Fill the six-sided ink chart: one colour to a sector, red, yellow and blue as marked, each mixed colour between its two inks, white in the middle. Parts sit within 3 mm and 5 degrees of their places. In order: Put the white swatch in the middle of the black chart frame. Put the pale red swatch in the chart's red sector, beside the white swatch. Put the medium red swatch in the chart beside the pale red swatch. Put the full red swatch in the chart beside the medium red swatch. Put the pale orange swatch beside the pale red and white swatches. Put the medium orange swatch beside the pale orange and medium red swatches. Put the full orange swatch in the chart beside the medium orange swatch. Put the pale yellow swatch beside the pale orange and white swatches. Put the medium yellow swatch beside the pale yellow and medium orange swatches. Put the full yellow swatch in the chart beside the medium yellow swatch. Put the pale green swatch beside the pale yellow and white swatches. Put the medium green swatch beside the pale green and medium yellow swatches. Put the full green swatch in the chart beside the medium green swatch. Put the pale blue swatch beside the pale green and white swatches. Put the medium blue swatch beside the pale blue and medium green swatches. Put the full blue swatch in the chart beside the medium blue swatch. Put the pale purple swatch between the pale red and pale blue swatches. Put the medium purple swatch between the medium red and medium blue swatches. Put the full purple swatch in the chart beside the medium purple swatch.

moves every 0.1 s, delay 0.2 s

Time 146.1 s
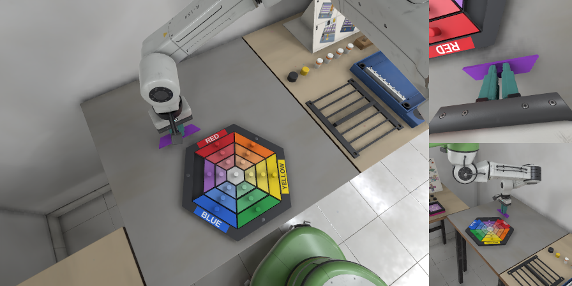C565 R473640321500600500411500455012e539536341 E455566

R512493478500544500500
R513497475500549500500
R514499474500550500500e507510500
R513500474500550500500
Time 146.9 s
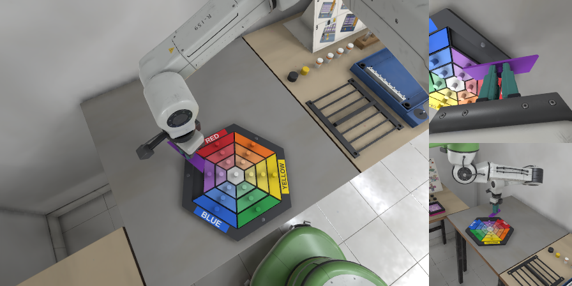C565 R483634302500600501430500572012e544536342 E455566

R511508479500541500500e510528495
R508513484500532500500
R505514490500519500500
R503511496500509500500
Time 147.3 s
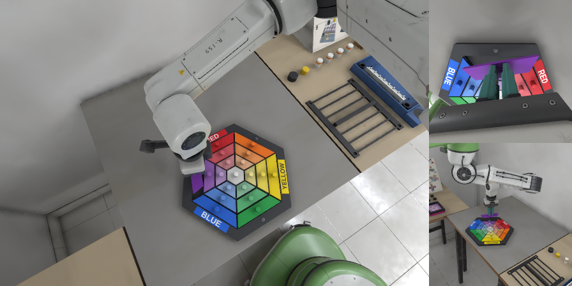C565 R488637293500600500487500599012e547546341 E455566

R501506499
hold
hold
hold
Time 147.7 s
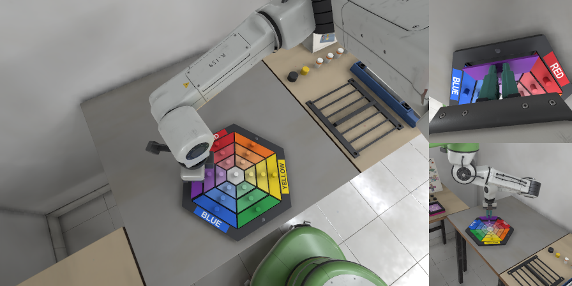C565 R489641291500600500500500600012e549552339 E455566

R500506500
R500512500
R500512500
R500509500
R501506500
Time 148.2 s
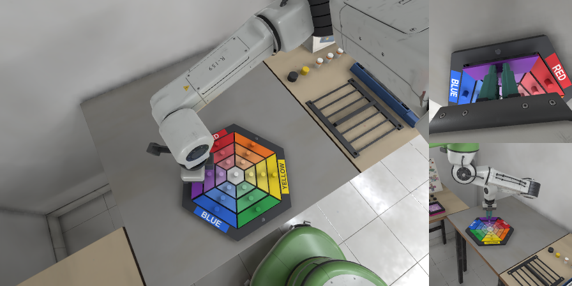C565 R489644291500600500500500600012e548553339 E455566

R501504500500500500513
R500501500
hold
hold
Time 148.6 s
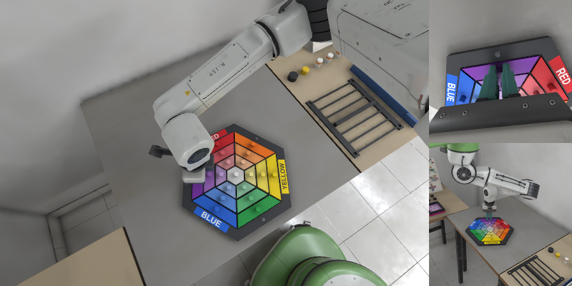C565 R489647291500600500500500600012e548555338 E455566

hold
hold
hold
hold
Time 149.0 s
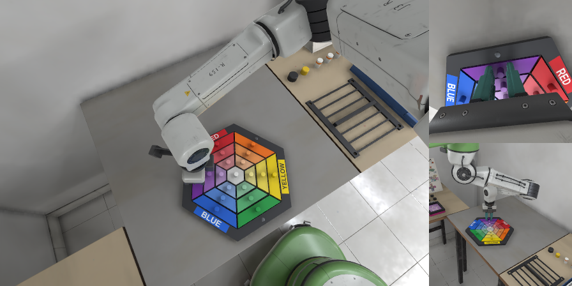C565 R489647291500600500500500600025e548555338 E455566

R500489500
R501477500
R504468504
R508466511500501500540
R517468521500501500540
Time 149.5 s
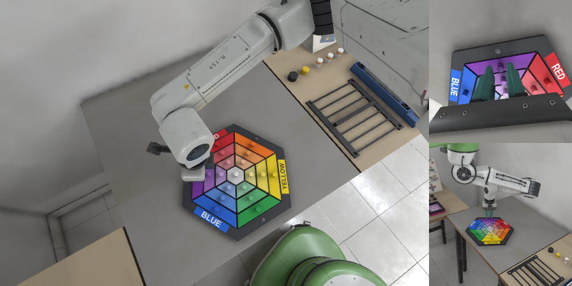C565 R489640291500600500500500600025e549552339 E455566

R524473530500500500540
R530478537500500500540
R532481540499500500540
R533483542499500500540e551474493
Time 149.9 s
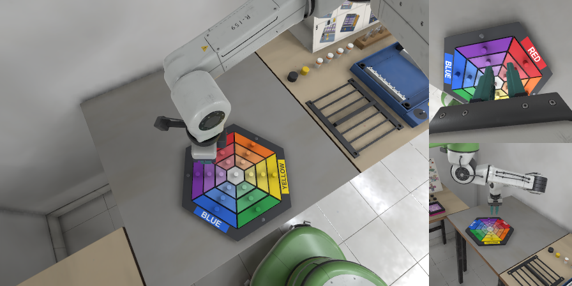C565 R497628301500600501500499600025e559541342 E455566

R533484542500500499532e548475491
R531485539e542479489
R527486534500500500500e535481489
R520489525e526486492
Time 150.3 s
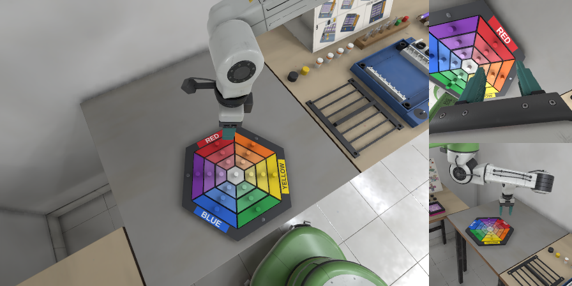C565 R511620319500600500501500600060e581529340 E455566

R512493516
R505497507
hold
hold
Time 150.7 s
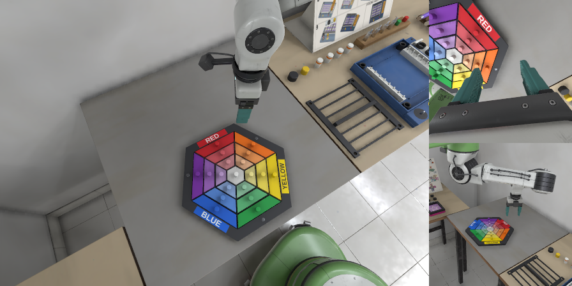C565 R518616328500600500500500600070e592523336 E455566

R500500500
hold
hold
hold
